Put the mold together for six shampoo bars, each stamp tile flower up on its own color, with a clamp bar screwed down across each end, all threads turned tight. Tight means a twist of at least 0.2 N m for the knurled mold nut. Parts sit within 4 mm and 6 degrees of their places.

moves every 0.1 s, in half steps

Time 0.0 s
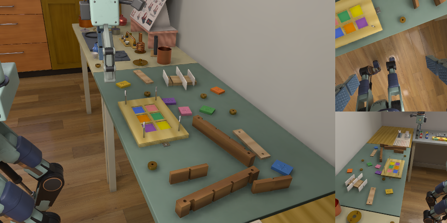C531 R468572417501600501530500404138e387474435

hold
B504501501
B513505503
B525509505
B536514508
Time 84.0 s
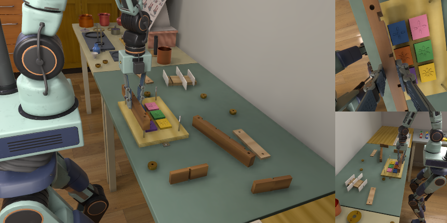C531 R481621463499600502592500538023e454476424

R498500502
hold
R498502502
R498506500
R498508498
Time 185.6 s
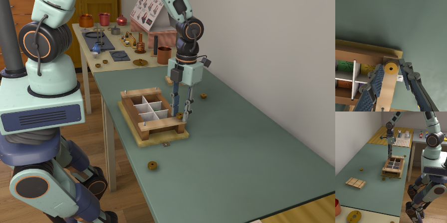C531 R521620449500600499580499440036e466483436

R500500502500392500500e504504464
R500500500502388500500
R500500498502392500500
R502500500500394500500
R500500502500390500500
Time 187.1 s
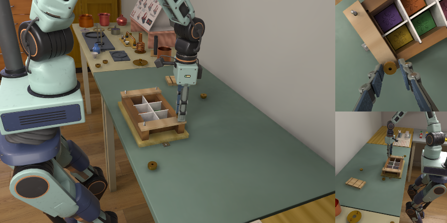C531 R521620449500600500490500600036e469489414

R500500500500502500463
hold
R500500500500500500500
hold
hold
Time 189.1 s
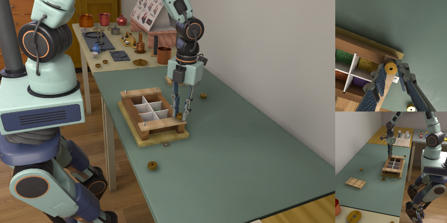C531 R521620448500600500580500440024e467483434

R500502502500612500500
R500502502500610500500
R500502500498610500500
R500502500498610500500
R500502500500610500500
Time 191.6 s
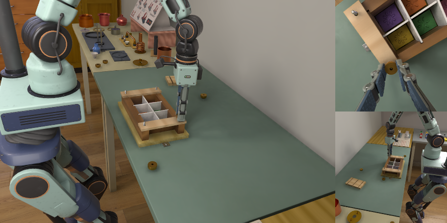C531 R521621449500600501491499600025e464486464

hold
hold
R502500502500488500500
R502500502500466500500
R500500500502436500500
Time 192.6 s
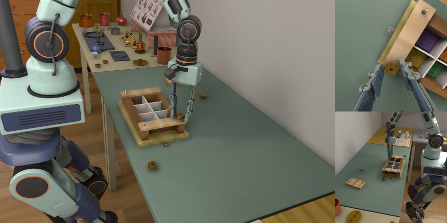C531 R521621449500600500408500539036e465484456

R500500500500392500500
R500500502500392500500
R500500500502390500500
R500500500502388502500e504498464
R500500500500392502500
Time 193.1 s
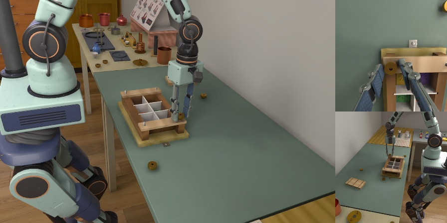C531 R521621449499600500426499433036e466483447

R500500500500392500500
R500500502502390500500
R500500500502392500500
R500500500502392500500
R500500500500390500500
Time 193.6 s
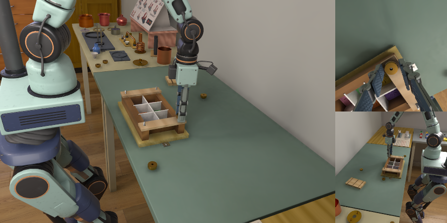C531 R521621449500600500510500401036e466483440

R500500500500392500500
R500500500500390502500
R500500500500390502500
R500500502502392500500
R500500502502392500500
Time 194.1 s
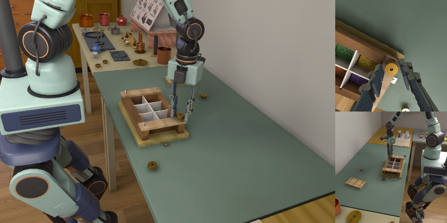C531 R521621449500600500595500468036e467484433

R500500500500392500500
R500500500500390500500
R500500500502392500500
R500500500502390500500
R500502500500390500500e507510459
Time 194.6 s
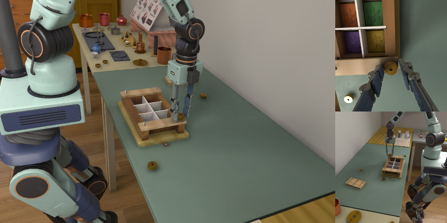C531 R521621449500600500582500558036e468485425

R500502500500392500500
R502500500502392500500
R500500500502400500500
R500500500500418500500
R500500500500442500500
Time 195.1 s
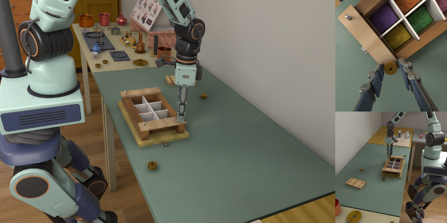C531 R521621449500600500496500600036e469489414

R500500502500474500500
hold
hold
hold
R500500500500500500463
hold
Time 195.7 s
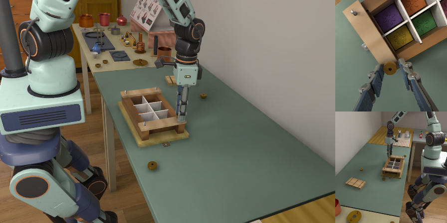C531 R521621449500600500490500599036e469489413

hold
hold
hold
hold
R500500504502512500500
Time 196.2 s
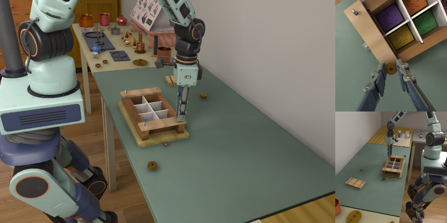C531 R521621448500600500490500599024e469489413

R500500504502534500500
R500500504500564500500
R500500504500590500500
R500500504500606500500
R500500502500610500500
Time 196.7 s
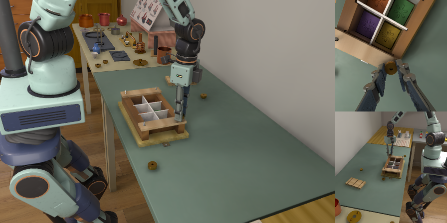C531 R521621448500600500551500586024e469487420

R500500502500614500500
R500500502498614500500
R500500502498610500500
R500500502498612500500
R500500502500612500500
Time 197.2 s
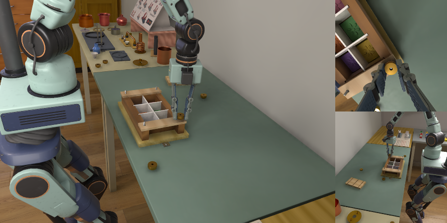C531 R521621448500600500600500499024e467484430

R500500502500610500500
R500500502498610500500
R500500502498610500500
R500500502500612500500
R500500500500610500500
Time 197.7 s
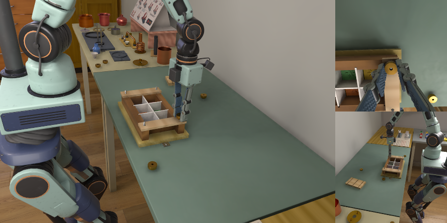C531 R521621448500600500550500413024e467483438

R500500500498610500500
R500500500498608500500
R500500500498610500500
R500500500498612500500
R500500500498610500500e497500522
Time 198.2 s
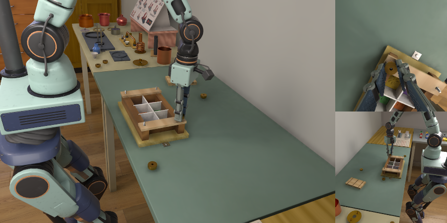C531 R521621449499600501449500414024e466483445

R500500500498608500500
R500500500498610500500
R500500500498608500500
R500500500498610500500
R500500500498612500500
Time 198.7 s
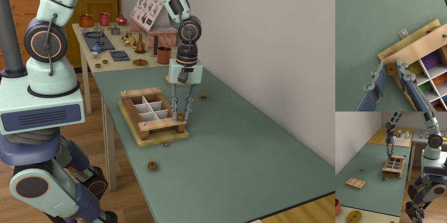C531 R521621449500600501400500499024e465484452

R500500500498610500500
R498500498498608502500
R498500498498610500500
R498500498498610500500
R498500498498602500500e499508528
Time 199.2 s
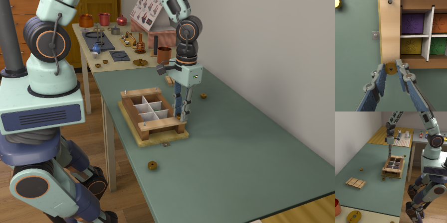C531 R521621449500600501448499586024e465485461

R498500498498584500500
R498500498498558500500
R498500498498526500500
hold
hold
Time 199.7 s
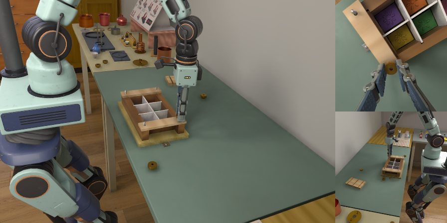C531 R521621449501600501490499600024e464486464

R498500498498500502512
hold
R500498500
hold
R500500500500486500500
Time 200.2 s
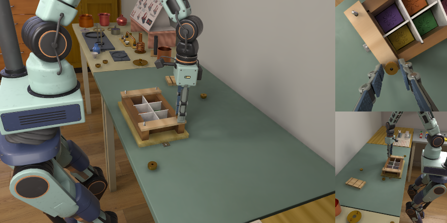C531 R521621449500600500491500600036e464486464

R500502500500464500500
R500500500500438500500
R500500500502412500500
R500500500502394500500
R502500500502390500500
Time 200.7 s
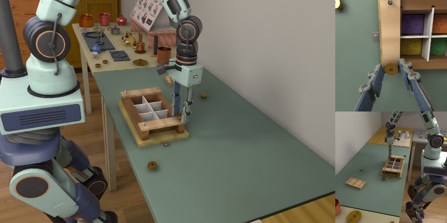C531 R521621449500600501432500573036e465485459

R500500500500390500500
R500500500500390500500
R500500500502390500500
R500500500502388500500
R500500500500392502500
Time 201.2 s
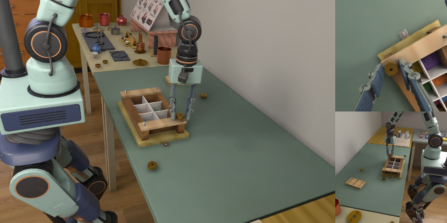C531 R521621449500600501403500478036e465483450

R500500502500392502500
R500500500502390500500
R500500500502390500500
R500500500500392500500
R500500502500390500500
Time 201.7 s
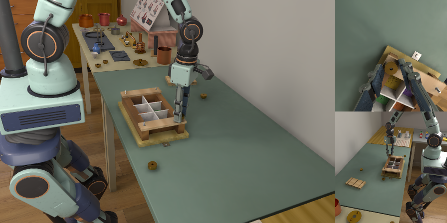C531 R521621449500600500469500405036e466483444

R500500500502390500500
R500500500502390500500
R500500500500392500500
R500500500500392500500
R500500500500390502500
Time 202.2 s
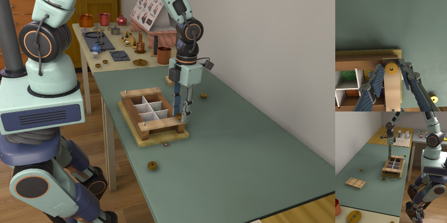C531 R521621449500600500566500425036e467483437

R500500500500390502500
R500500502502390500500e502506464
R500500500502390500500
R500500498500392500500
R502500502500390500500
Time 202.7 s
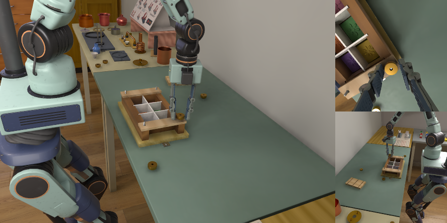C531 R521621448500600500598500519036e468485428

R500502502502390500500
R500500500502390500500
R500500500502390500500
R500500500500390500500
R500500500500400500500
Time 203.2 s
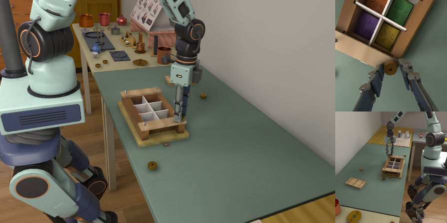C531 R521621449500600500533500594036e469487418

R500500500502418500500
R500500500502444500500
R500500500500476500500
R500500502500494500500
hold
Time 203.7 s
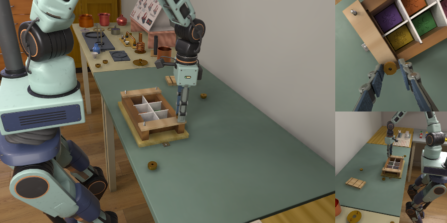C531 R521621449500600500490500599036e469489414

hold
R500500500500502498464
hold
R500500500500500500500
hold
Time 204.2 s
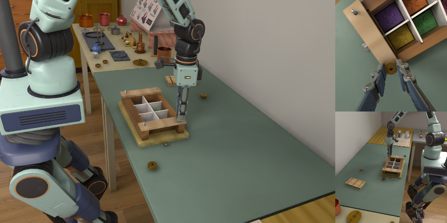C531 R521621448500600500490500600024e469489414

R500500504
hold
R500500504500512500500
R500500504500534500500
R500500504500562500500
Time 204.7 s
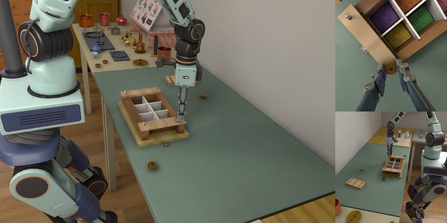C531 R521621448500600500508500600024e469489415

R500500504500590500500
R500500504500606500500
R500500504500612500500
R500500504500612500500
R500500504500612500500
